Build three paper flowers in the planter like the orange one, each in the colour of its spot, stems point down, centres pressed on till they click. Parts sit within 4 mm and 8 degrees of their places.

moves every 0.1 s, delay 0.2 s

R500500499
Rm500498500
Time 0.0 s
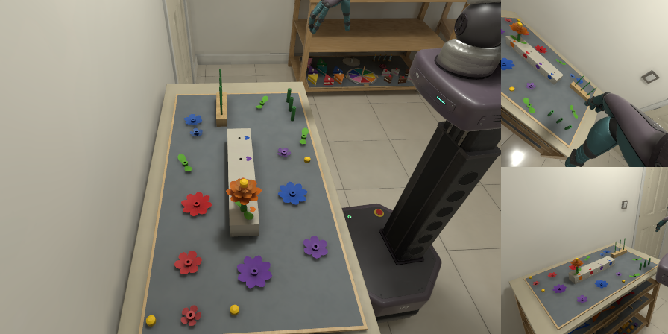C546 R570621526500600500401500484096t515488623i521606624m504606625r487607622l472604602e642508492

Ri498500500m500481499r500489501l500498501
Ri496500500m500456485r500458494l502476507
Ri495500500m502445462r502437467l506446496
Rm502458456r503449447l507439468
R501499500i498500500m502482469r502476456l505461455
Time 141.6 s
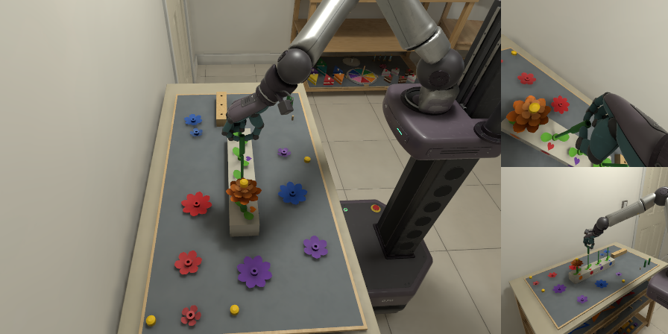C546 R498650417498600500400498495003t518533606i518559608m507544568r490542560l478540554e575560486

hold
hold
hold
hold
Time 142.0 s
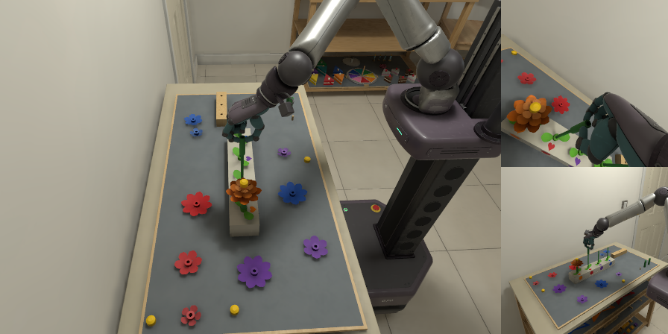C546 R498650417497600500400497495003t518533606i518559608m507544568r490542560l478540554e575560485

R501500501
R501502501
R502504501
R502505501
R501506501
R501506501
R501505501
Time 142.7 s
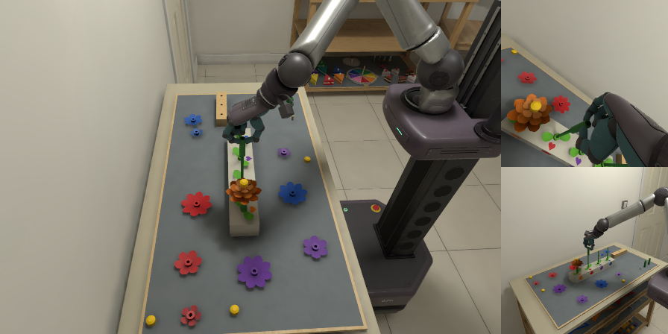C546 R498652417497600500400497495003t518533606i518559608m507544568r490542560l478540554e575561485

R501503501
hold
hold
hold
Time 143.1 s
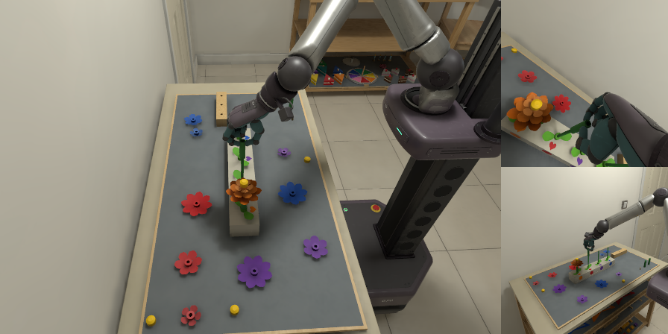C546 R498654417497600500400497495003t518533606i518559608m507544568r490542560l478540554e574561485

R501504500
R501511500
R500523500
R500533501
R500539500
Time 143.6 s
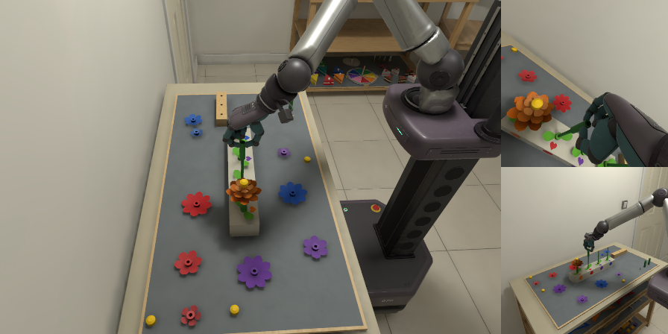C546 R498655417497600500400497495003t518533606i518559608m507544568r490542560l478540554e573562485

R501540500e482522497
R501534500e484521499
R502527500
R501517501
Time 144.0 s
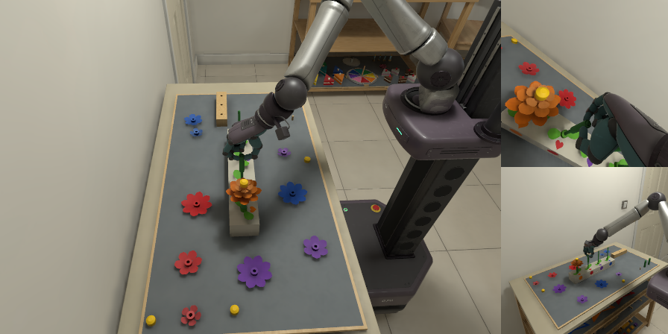C546 R498670417497600500400497495003t518533606i518559608m507544568r490542560l478540554e566570483

R501510501i501496498l501500500
Rt500502500
Rm500500499
Rr500500499l500501499
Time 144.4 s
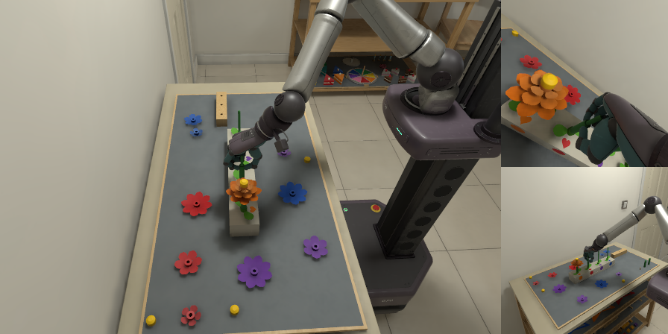C546 R498677417497600500400497495003t518533606i518559608m507544568r490542560l479540554e564573483

hold
hold
Rt500501499i500498499
Rt500500499i500499500r500500501l500499501
